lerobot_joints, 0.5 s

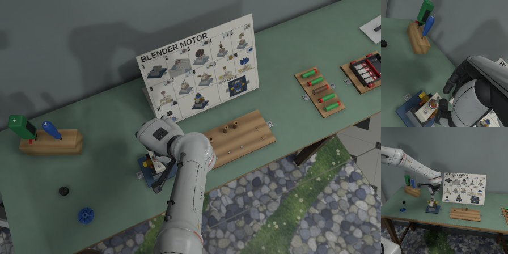R joints 17 20 109 -112 -45 97, 649 -47 954, 5 4 -100, 82 58 6, 4, tips 24 48 155, 25 85 157, 9 61 105, -14 57 93, -30 55 84. Torso joints 527. Base. Camera 302 -98 1928, 39 -7 -92, -17 -99 0
{"j1.pos": 17.5, "j2.pos": 20.3, "j3.pos": 108.7, "j4.pos": -112.0, "j5.pos": -44.8, "j6.pos": 97.0, "grip.pos": 3, "thumb_x.pos": 24.4, "thumb_y.pos": 48.4, "thumb_z.pos": 154.7, "index_x.pos": 25.0, "index_y.pos": 85.4, "index_z.pos": 157.3, "middle_x.pos": 9.1, "middle_y.pos": 61.3, "middle_z.pos": 105.5, "ring_x.pos": -13.6, "ring_y.pos": 56.9, "ring_z.pos": 93.3, "little_x.pos": -30.3, "little_y.pos": 55.3, "little_z.pos": 84.2, "t1.pos": 526.6, "forward.pos": 0.0, "left.pos": 0.0, "turn_left.pos": 0.0}

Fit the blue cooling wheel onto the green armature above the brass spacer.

{"j1.pos": 15.8, "j2.pos": 20.1, "j3.pos": 109.7, "j4.pos": -112.5, "j5.pos": -45.7, "j6.pos": 96.3, "grip.pos": 9, "thumb_x.pos": 24.4, "thumb_y.pos": 39.4, "thumb_z.pos": 154.7, "index_x.pos": 24.0, "index_y.pos": 93.4, "index_z.pos": 156.3, "middle_x.pos": 9.2, "middle_y.pos": 61.1, "middle_z.pos": 105.1, "ring_x.pos": -13.7, "ring_y.pos": 56.9, "ring_z.pos": 92.5, "little_x.pos": -30.1, "little_y.pos": 55.4, "little_z.pos": 84.2, "t1.pos": 526.6, "forward.pos": 0.0, "left.pos": 0.0, "turn_left.pos": 0.0}
